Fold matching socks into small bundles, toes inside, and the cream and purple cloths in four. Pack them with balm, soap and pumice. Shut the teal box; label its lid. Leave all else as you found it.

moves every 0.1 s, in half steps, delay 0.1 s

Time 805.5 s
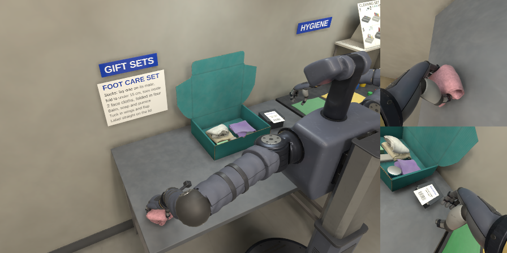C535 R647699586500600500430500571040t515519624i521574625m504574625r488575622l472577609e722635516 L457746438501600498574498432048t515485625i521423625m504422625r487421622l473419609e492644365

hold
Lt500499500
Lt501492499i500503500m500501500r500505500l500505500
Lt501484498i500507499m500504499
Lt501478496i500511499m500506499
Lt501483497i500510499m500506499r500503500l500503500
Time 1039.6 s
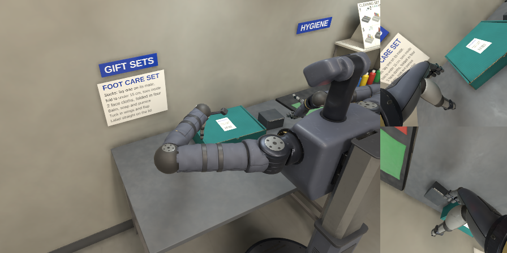C535 R633692568467514593505599487092t515493625i521600626m504600626r487601622l472601604e721650518 L502690514498599513517513402090t515506624i521401626m504401625r487401622l472401605e474642410

hold
hold
hold
hold
hold
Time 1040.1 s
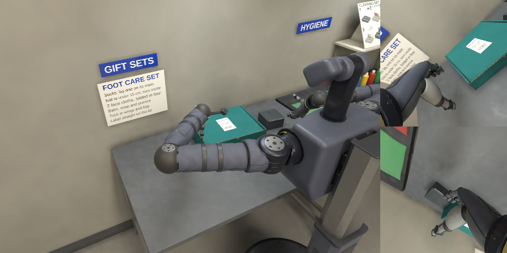C535 R633692568468514594505599487092t515493625i521600626m504600626r487601622l472601604e721650518 L502690515498599513517513402090t515506624i521401626m504401625r487401622l472401605e474642410

hold
hold
hold
hold
hold
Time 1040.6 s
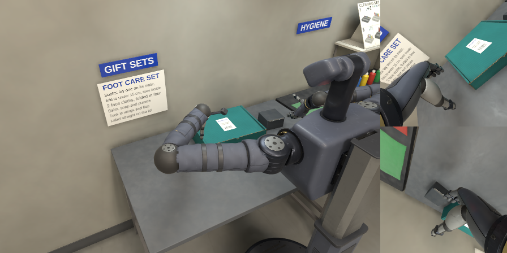C535 R633692568468514594505599487092t515493625i521600626m504600626r487601622l472601604e721650518 L502690515498599513517513402090t515506624i521401626m504401625r487401622l472401605e474642410

done
